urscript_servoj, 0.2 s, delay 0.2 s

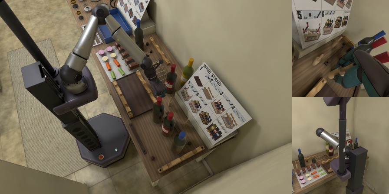R joints -31 62 -61 107 47 22 28, 505 -205 189, -2 -1 -100, 29 -96 0, 16, tips 15 31 125, 25 61 126, 6 63 125, -10 43 56, -22 42 51. Torso joints 872. Base. Camera 165 -731 1255, 20 44 -87, 90 -45 -2
servoj([-0.5373, 1.0894, -1.0621, 1.8720, 0.8155, 0.3781, 0.4850])
rq_move(213)
set_thumb([0.015, 0.031, 0.125])
set_index([0.025, 0.061, 0.126])
set_middle([0.006, 0.063, 0.125])
set_ring([-0.010, 0.043, 0.056])
set_little([-0.022, 0.042, 0.051])
set_torso([0.872])
set_base([0.000, 0.000, 0.0000])

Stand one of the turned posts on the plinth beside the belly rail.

servoj([-0.5202, 1.1259, -0.9526, 1.9244, 0.8835, 0.2517, 0.5044])
rq_move(252)
set_thumb([0.017, 0.047, 0.120])
set_index([0.023, 0.053, 0.123])
set_middle([0.006, 0.057, 0.122])
set_little([-0.021, 0.041, 0.051])
